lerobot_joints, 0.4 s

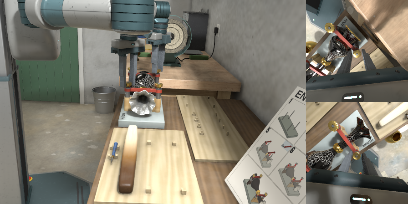R joints 94 58 -94 144 -89 88 145, 383 -255 941, 0 0 -100, -85 -52 0, 37. L joints 92 7 -90 94 91 -90 -142, 553 -80 951, 0 0 -100, 76 65 0, 37. Torso joints 682. Base. Camera 180 -1302 1237, 27 91 -33, 96 -26 5
{"right_j1.pos": 94.2, "right_j2.pos": 58.4, "right_j3.pos": -94.1, "right_j4.pos": 144.4, "right_j5.pos": -89.5, "right_j6.pos": 87.8, "right_j7.pos": 144.5, "right_grip.pos": 29, "left_j1.pos": 91.8, "left_j2.pos": 6.5, "left_j3.pos": -90.0, "left_j4.pos": 93.9, "left_j5.pos": 91.4, "left_j6.pos": -90.2, "left_j7.pos": -142.5, "left_grip.pos": 29, "t1.pos": 682.2, "forward.pos": 0.0, "left.pos": 0.0, "turn_left.pos": 0.0}

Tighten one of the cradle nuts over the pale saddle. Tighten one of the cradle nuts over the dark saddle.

{"right_j1.pos": 94.2, "right_j2.pos": 58.4, "right_j3.pos": -94.4, "right_j4.pos": 144.3, "right_j5.pos": -89.7, "right_j6.pos": 87.5, "right_j7.pos": 86.4, "right_grip.pos": 29, "left_j1.pos": 92.0, "left_j2.pos": 6.5, "left_j3.pos": -90.4, "left_j4.pos": 93.8, "left_j5.pos": 91.6, "left_j6.pos": -90.0, "left_j7.pos": -84.7, "left_grip.pos": 29, "t1.pos": 683.1, "forward.pos": 0.0, "left.pos": 0.0, "turn_left.pos": 0.0}
